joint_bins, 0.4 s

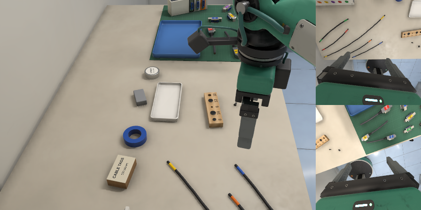R joints 108 48 -95 91 -78 98 -137, 624 -301 265, 0 0 -100, 0 -100 0, 110. L joints 116 52 -102 92 106 -98 39, 605 338 287, 0 0 -100, 0 -100 0, 110. Torso joints 574. Camera 605 750 669, 28 -69 -66, -95 -32 -6

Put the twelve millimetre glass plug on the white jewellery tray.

128 128 128 127 128 128 128 255 126 124 129 127 128 130 131 220 128
